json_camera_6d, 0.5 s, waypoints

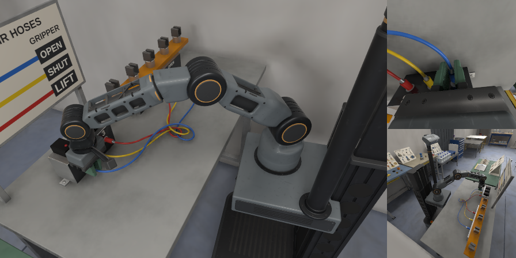R -302 117 844, -3 71 70, -42 63 -66, 14. Base. Camera 1551, -4 -74 -68
{"arm": {"position": [-0.302, 0.117, 0.844], "rotation": [0.909, 0.310, -0.279, -0.416, 0.629, -0.657], "gripper": 0.014}, "base": [0.000, 0.000, 0.000]}

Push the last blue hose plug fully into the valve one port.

{"arm": {"position": [-0.320, 0.112, 0.850], "rotation": [0.907, 0.317, -0.278, -0.420, 0.625, -0.658], "gripper": 0.000}, "base": [0.001, 0.000, 0.000]}
